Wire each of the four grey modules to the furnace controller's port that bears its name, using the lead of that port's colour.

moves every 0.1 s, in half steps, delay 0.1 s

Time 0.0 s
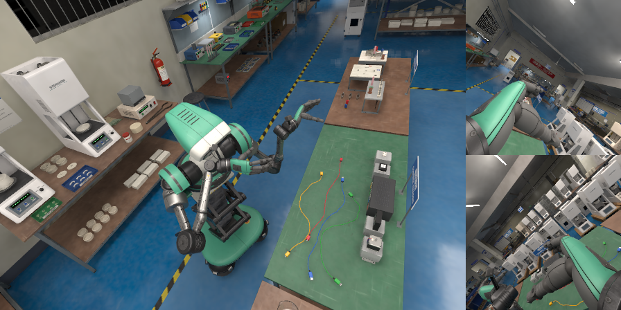C543 R502678435579510561561496421096t515488623i521606624m504606625r487607622l472604602e419724364 L580676500600507496494538408096t515512623i521394624m504394625r487393622l472396602e519765501

hold
B500502504
B501508514
B503517528
B504526542
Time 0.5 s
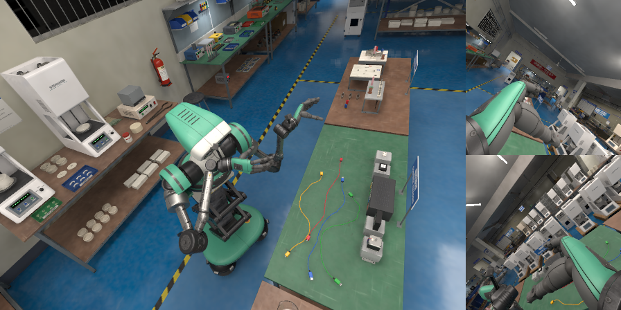C543 R504678438577510563563496423096t515488623i521606624m504606625r487607622l472604602e423724365 L581676505600507499497538408096t515512623i521394624m504394625r487393622l472396602e519765503

B504533554
R506500506 B504538563
B505541570
B505543574
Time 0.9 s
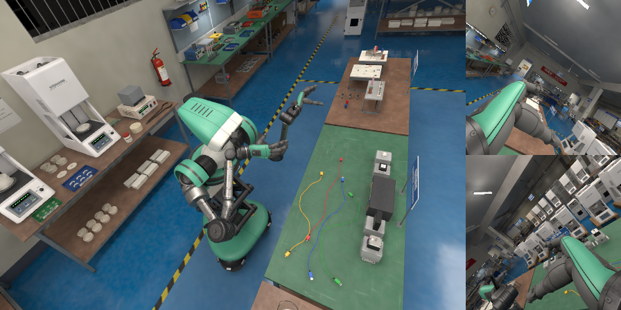C543 R523678462565510575576497435096t515488623i521606624m504606625r487607622l472604602e451724375 L587677542598507516512538408096t515512623i521394624m504394625r487393622l472396602e526765526

B505543574
B504542571
B504539566
B504534558
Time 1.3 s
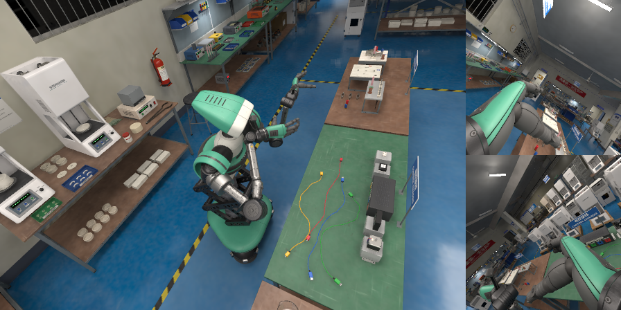C543 R540678497547510587588497453096t515488623i521606624m504606625r487607622l472604602e489724396 L585677589593507537532538413096t515512623i521394624m504394625r487393622l472396602e528765560

B504528548
B503521535
B502512521
B501505509
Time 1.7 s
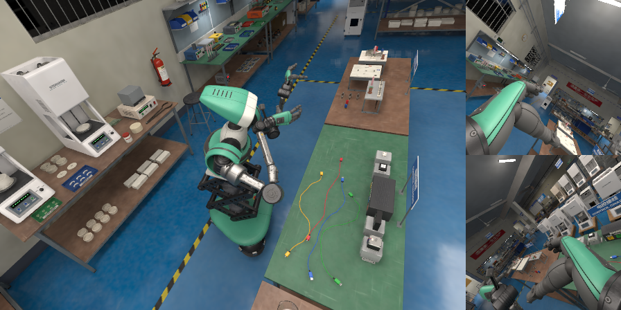C543 R545678520536510593593496464096t515488623i521606624m504606625r487607622l472604602e511724415 L579677617587508549543538418096t515512623i521394624m504394625r487393622l472396602e525765583

L496494492 B504504510
B509510522
B515517537
B519524550
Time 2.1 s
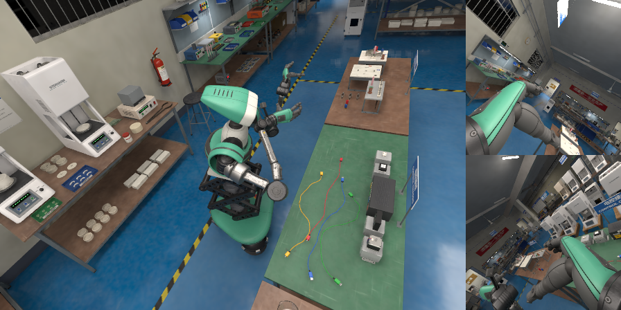C543 R547677525531510595595496469096t515488623i521606624m504606625r487607622l472604602e518724420 L575675623584507553547538421096t515512623i521394624m504394625r487393622l472396602e525765589

B523529560
B526532567
B527534572
B527535574
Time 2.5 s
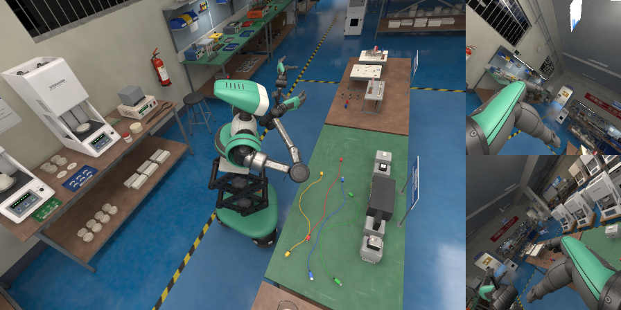C543 R557678554513510599599496487096t515488623i521606624m504606625r487607622l472604602e546724442 L567676656573507568561538431096t515512623i521394624m504394625r487393622l472396602e524765610

B527534572
B525532568
B522529561
B519524551
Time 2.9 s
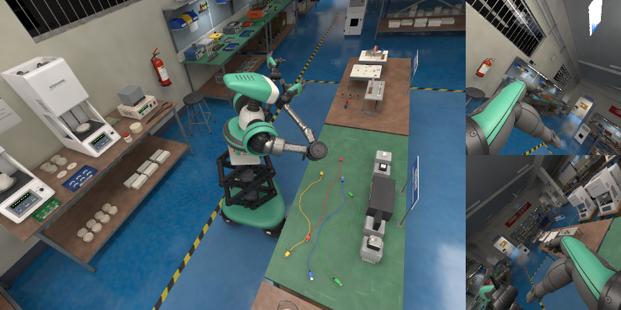C543 R562678588492510599600497509096t515488623i521606624m504606625r487607622l472604602e574724476 L550677690557507582574538445096t515512623i521394624m504394625r487393622l472396602e516765635

B515517539
B510511526
B505505512
hold
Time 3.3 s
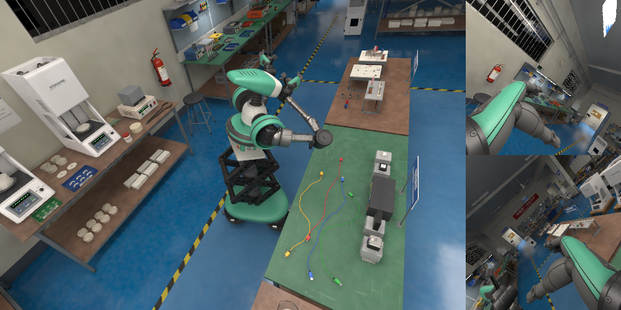C543 R561678605481510598598497519096t515488623i521606624m504606625r487607622l472604602e586724498 L538677704548507587580538453096t515512623i521394624m504394625r487393622l472396602e510765648

hold
hold
hold
hold
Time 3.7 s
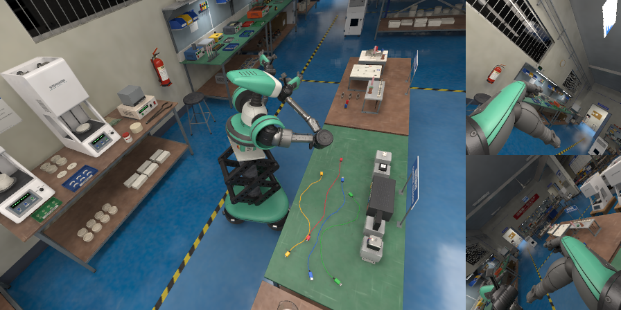C543 R561678604481510598598496519096t515488623i521606624m504606625r487607622l472604602e587724499 L538676703548507587580538453096t515512623i521394624m504394625r487393622l472396602e510765649

hold
hold
hold
Ri499500500m500495500r500499500
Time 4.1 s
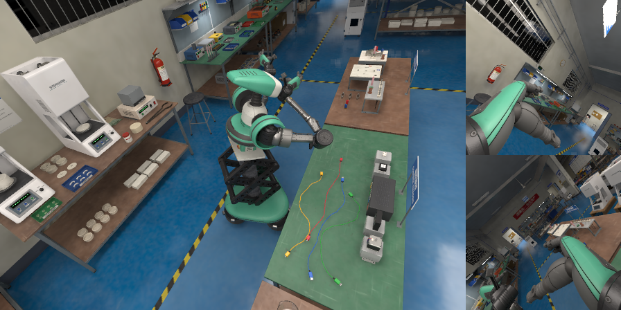C543 R561678604481510598598496519096t515488623i521606624m504606625r487607622l472604602e587724499 L538676704548507587580538453096t515512623i521394624m504394625r487393622l472396602e510765649

Ri497500500m500471496r500482501l500495503
Ri495500500m501447477r501452490l503467506
Rm502449460r502439461l507440489
Ri497500500m502471457r502458450l507444459
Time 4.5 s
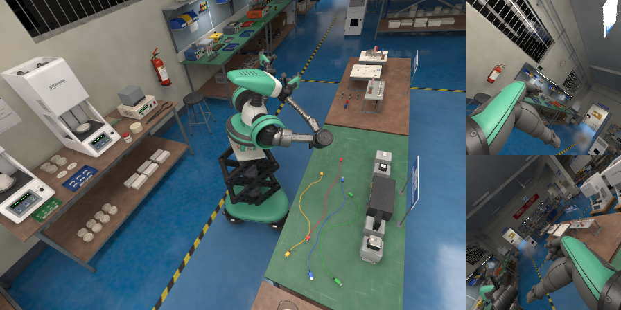C543 R561678604481510598598496519086t515488623i518605624m504573619r488582621l473592608e587724499 L538676704548507587580538453096t515512623i521394624m504394625r487393622l472396602e510765649

Rm501491473r501485460l502473455
Rm500499490
Rm500499497r501500494l501501493
Rl501500498
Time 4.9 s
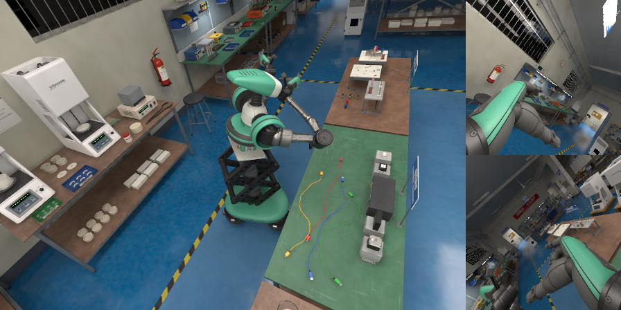C543 R561678604481510598598496519072t515488623i515605624m506544576r490540568l478539563e587724499 L538676704548507587580538453096t515512623i521394624m504394625r487393622l472396602e510765649

R503500499r500500498l501500498
R511500495498502499500l500501497
R525500488498504499500l500500498e494514491
R541500482497508498500l500500499e492528490
R556504475494510498500e490532483
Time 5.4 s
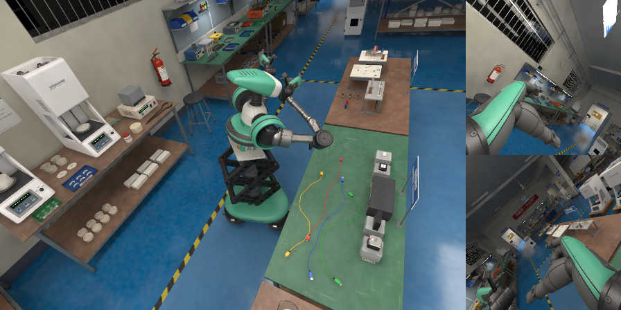C543 R562678603482511598598496518072t515488623i515605624m506543575r490540566l479539560e587725497 L538676704548507587580538453096t515512623i521394624m504394625r487393622l472396602e510765649

R568510466489512498500e485536476
R579516457488514497500e480544469
R590524445486516496500e476548464
R599536434482516498500e469552460
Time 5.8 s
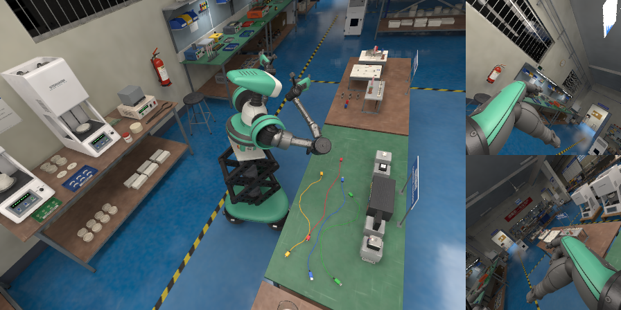C543 R578680596491518598599495510072t515488623i515605624m506543575r490540566l479539560e583733492 L538676704548507587580538453096t515512623i521394624m504394625r487393622l472396602e509765649

R606548422478518497500e462554456
R607558408473518497500e456552451
R603572393469516496500e449550447
R597584380465516495500e441546441
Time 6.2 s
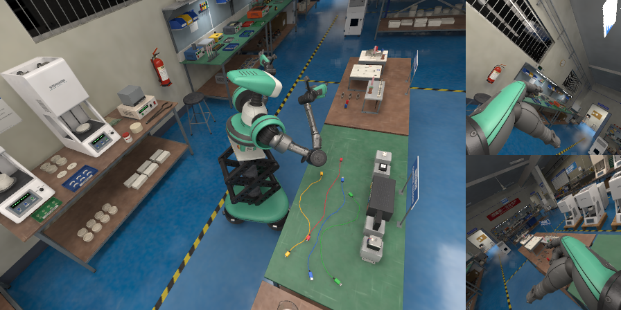C543 R601691579504534594600493498072t515488623i515605624m506543575r490540566l479539560e575745483 L538676704548507587580538453096t515512623i521394624m504394625r487393622l472396602e510765649

R587594366461514498500e435540439
R573596356458510498500e430534439
R558598346457506500500e426526441
R541594342461504505500e425520443
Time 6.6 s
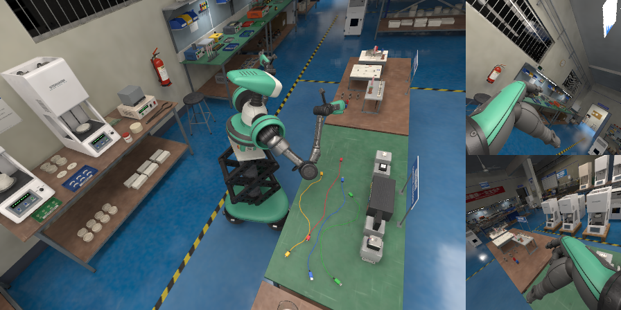C543 R620712550513559580599489492072t515488623i515605624m506543575r490540566l479539560e561754469 L538676704548507587580538453096t515512623i521394624m504394625r487393622l472396602e510765649

R525584341468504508500e424514449
R512574346479504510500
R500562353489504512500
R488552360498506513500e429506469
